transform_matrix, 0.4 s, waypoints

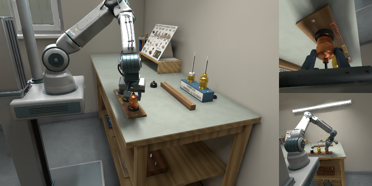R 399 -160 74, 17 48 -86, -94 33 0, 47. Base. Camera 215 -931 432, 25 89 -39, 97 -26 2
matrix: -0.287 -0.943 0.171 0.399 -0.809 0.334 0.483 -0.160 -0.512 0.000 -0.859 0.074; gripper: 0.047
base: 0.000 0.000 0.000

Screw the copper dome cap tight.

matrix: 0.434 -0.866 -0.249 0.401 -0.747 -0.500 0.438 -0.159 -0.504 -0.004 -0.864 0.071; gripper: 0.061
